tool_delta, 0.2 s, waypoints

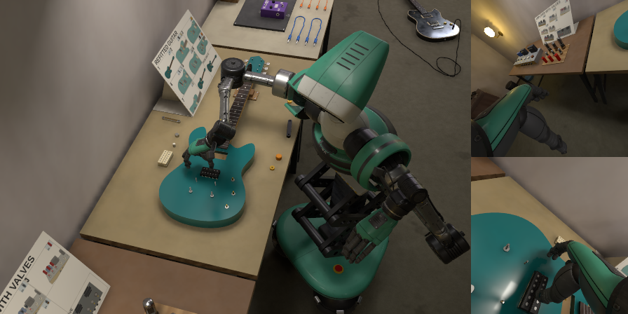R -171 1324 1175, 2 100 0, -96 2 27, 73, tips 15 3 124, 24 90 125, 6 92 126, -10 40 66, -21 39 59. L 321 1142 714, 0 100 0, 88 0 48, 96, tips 15 12 123, 21 -106 124, 4 -106 125, -13 -107 122, -28 -104 102. Base. Camera 1400, -2 74 68, 100 3 0

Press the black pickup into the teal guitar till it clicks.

R499505510500500500494t500505500i500499500m500498500r500500499l500500499 L500500500 B500500501
